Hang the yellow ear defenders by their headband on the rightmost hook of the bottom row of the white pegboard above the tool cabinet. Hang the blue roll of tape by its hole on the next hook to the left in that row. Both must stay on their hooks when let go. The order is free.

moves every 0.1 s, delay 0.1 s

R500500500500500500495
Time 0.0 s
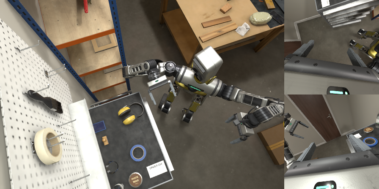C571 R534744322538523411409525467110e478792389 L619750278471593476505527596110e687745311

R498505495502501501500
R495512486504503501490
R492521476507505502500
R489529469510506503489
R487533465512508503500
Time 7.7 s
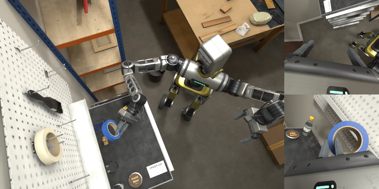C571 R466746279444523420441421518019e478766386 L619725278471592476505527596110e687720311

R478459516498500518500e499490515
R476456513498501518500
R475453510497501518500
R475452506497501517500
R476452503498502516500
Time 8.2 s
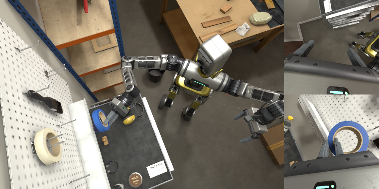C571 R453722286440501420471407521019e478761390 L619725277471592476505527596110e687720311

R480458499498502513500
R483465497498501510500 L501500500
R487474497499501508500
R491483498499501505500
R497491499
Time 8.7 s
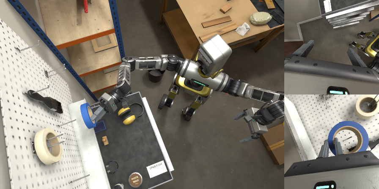C571 R444704286439487422490403524019e480757385 L619725277471592476505527596110e687720311

hold
hold
hold
R490501495
R480502490
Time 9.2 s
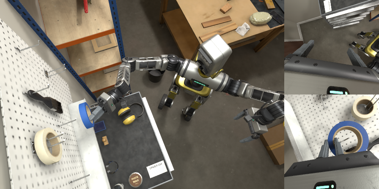C571 R441702285439486422492403525019e480756383 L619725278471592476505527596110e687720311

R475503488
R473502489500500501500
R473503490
R476505492
R484511494
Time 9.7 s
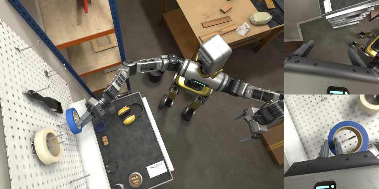C571 R427704279439486422492403524019e482754377 L619725278471592476505527596110e687720311

R492515497
R497515500
R500513501
R501507500
hold
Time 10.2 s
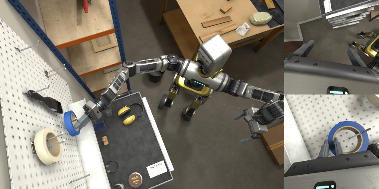C571 R425711279439485422492403525019e481758378 L619725278471592476505527596110e687720311

R500501500
hold
R499501500500500500517
hold
hold
hold
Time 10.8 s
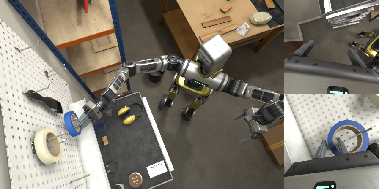C571 R425711279439485422492403524036e481758378 L619725278471593476505527596110e687720311

R502500501e499497503
R506501507
R511502515
R516504522
R519505526
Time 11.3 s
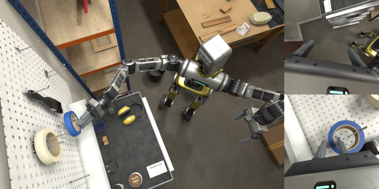C571 R430712284439485422492403524036e479760385 L619725278471593476505527596110e687720311

R519505525
R516504522
R512503516
R508502511
R504501505
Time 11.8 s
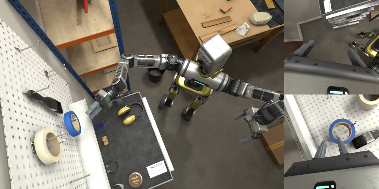C571 R438714295439485422492403525036e477763397 L619725278471593476505527596110e687720311

R502501501
hold
hold
R504506502504500500503
R509513504509500501506
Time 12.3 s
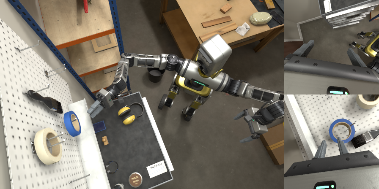C571 R439715295439487422492403522039e477764398 L619725278471593476505527596110e687720311

R515520506513501503500
R519525506516501503503
R520528507518501503500
R521529508518500504504
R521529508519500504500
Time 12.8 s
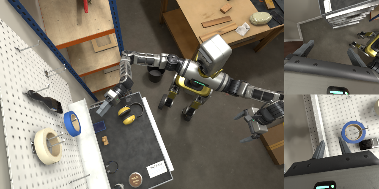C571 R448727299438505421497400496049e478764402 L619725278471593476505527596110e687720311

R521529508519501503503
R522529508519501503500
R521529509518500503500
R521528509518498503500e501496503
R522529509518496502500
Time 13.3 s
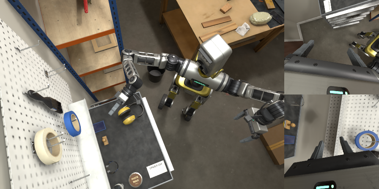C571 R459743303437527427503407462052e478764404 L619725278471593476505527596110e687720311

R522529509518496501500
R522529508519495501500
R522529508519495502500
R522528509518495502500
R522529510518495502500
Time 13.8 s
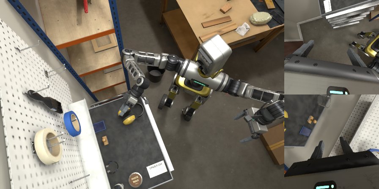C571 R473760308442551436512428432052e478763403 L619725278471592476505527596110e687720311

R522529510518495501500
R522529509518494500500
R523528509517493500500
R523528510517492499500
R523528510517491499500
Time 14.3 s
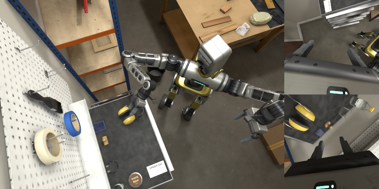C571 R484774313448568448521451415052e478762400 L619725278471593476505527596110e687720311

R523528509516490498500
R522528509516491498500
R521530510516491498500e500499492
R519533508516490498500e500500492
R515536506516490498500
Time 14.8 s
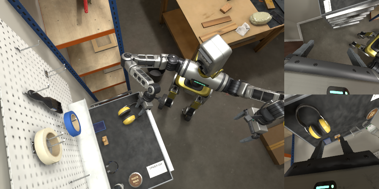C571 R497792319459584465537480409052e478762395 L619725278471592476505527596110e687720311

R510540505515490498500
R505540502513491497500
R500537500511493497500
R498529499508495498500
R498519499504497499500
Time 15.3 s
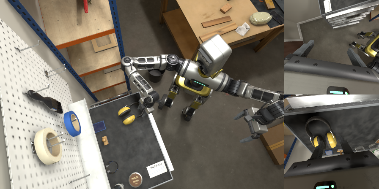C571 R499811320467592479549498413052e477767391 L619725278471592476505527596110e687720311

R499509499
hold
R500500500500500500500
hold
R499501500
R497510499
R495520497501499500500
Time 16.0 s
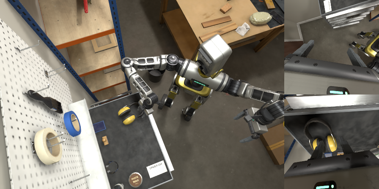C571 R499815319468593480551499414052e477769391 L619725278471592476505527596110e687720311

R495527497
R495529497
R497527499
R499524500
R500519500
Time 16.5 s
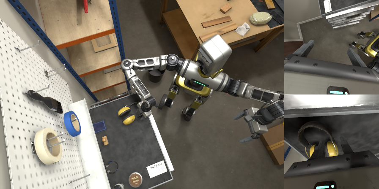C571 R496829318468593481552500414052e477774391 L619725278471592476505527596110e687720311

R500515500e500501499
R501508500
R500502500
hold
R500500500500500500460
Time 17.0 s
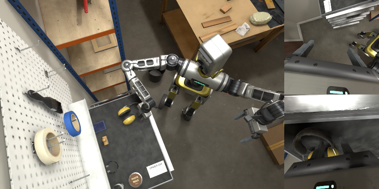C571 R496835318468593481552500414052e477774390 L619725278471592476505527596110e688720311

R500500500500500500460
R500500500500500500460
R500500500500500500480
hold
hold
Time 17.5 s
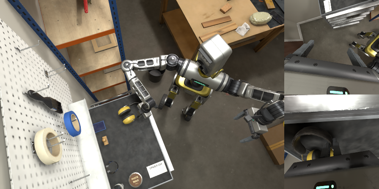C571 R496835318468593481552500414010e477775390 L619725278471592476505527596110e687720311

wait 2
R500488500
R500474500
R499459500499501500500
R497451500497504500500
R491450500495508501500
